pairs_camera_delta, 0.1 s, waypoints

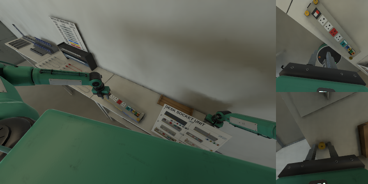R 610 288 822, 0 57 82, -74 -55 38, 40. L -257 44 725, 0 57 82, 100 3 -2, 32. Base. Head 14 55. Camera 855, 0 -57 -82

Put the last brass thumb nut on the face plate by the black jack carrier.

R: position x=+0 y=+0 z=+0 rotation rx=+0.1 ry=+0.0 rz=-0.1 grip=-40 | L: position x=+0 y=+0 z=+0 rotation rx=+0.3 ry=+0.3 rz=+0.5 | base forward=+0 left=+0 turn_left=+0.0 | head pan=-0.3 tilt=-0.2
